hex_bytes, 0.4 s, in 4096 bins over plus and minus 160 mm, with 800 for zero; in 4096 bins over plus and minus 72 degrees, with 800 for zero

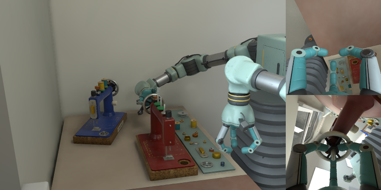R 33 431 1309, 18 0 -98, 98 -1 18, 28, tips 0 -23 132, 20 10 133, -18 10 132. L 259 433 845, 0 100 0, -91 0 -40, 33, tips 0 24 133, 21 -12 132, -21 -12 132. Base. Camera 600, -1 29 96, 100 3 0

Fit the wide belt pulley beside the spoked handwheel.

7FAAA44F88049AB80393E8007498758B086A86E74F86686D800803801800800800C42800800800800800800800800800800800800
